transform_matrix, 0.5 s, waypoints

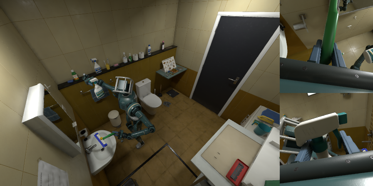R 317 -150 711, -27 96 -1, 96 27 0, 63. L 380 188 166, 72 -63 29, -48 -14 87, 23. Base. Camera 408 961 1374, -39 -64 -66, -82 57 -7
right matrix: -0.003 0.964 -0.266 0.317 0.013 0.266 0.964 -0.150 1.000 -0.001 -0.013 0.711; gripper: 0.063
left matrix: 0.505 -0.475 0.720 0.380 0.766 -0.137 -0.628 0.188 0.397 0.869 0.295 0.166; gripper: 0.023
base: 0.000 0.000 0.000

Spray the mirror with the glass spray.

right matrix: 0.002 0.964 -0.265 0.318 0.015 0.265 0.964 -0.147 1.000 -0.006 -0.014 0.713; gripper: 0.060
left matrix: 0.503 -0.480 0.719 0.380 0.766 -0.137 -0.628 0.188 0.400 0.866 0.299 0.166; gripper: 0.001
